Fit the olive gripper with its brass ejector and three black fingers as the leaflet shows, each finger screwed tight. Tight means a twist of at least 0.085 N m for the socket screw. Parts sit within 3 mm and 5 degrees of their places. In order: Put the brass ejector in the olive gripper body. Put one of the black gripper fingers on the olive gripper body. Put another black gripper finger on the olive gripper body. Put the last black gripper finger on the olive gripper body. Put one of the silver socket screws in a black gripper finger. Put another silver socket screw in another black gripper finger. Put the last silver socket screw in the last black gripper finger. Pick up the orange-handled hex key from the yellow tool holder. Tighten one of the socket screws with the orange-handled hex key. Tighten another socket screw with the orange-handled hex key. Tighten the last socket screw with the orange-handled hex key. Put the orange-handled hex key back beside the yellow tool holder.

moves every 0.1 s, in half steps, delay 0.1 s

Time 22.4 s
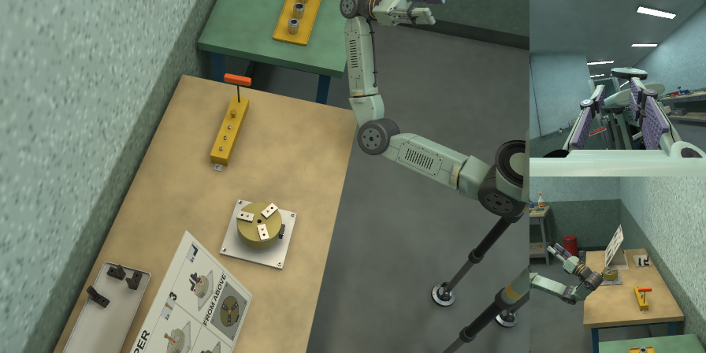C558 R602727515556447436441529424040e584814484

R462506510504522468500
R458508510504522468500e528514524
R456512510506522468500e526512520
R452514510506522468500
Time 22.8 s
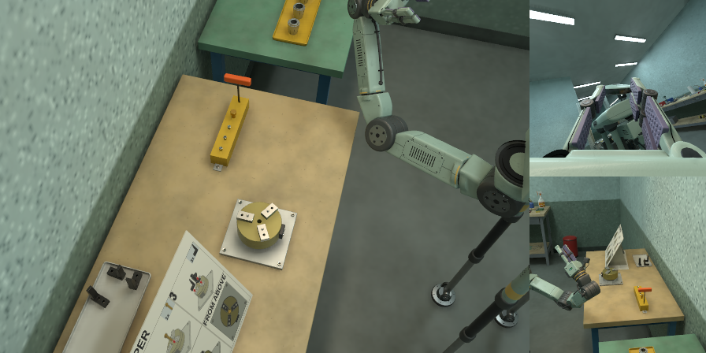C558 R593729517531438428439546435040e591818489

R450516510506522468500
R450516510506522468500
R448518510506524468500
R448520512506524468500
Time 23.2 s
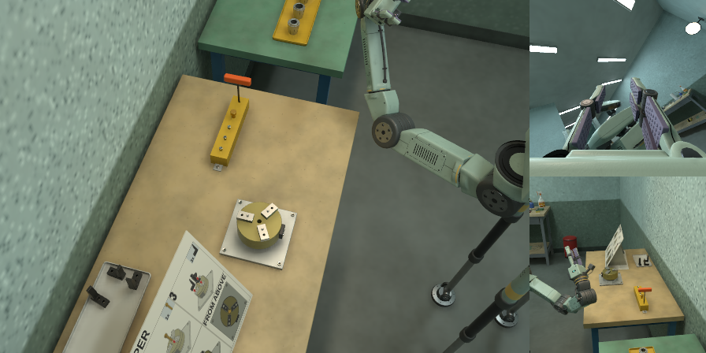C558 R582732519505437422443562446040e597821494

R448520510506524468500
R452518508506522470500
R470512506504514482500
hold
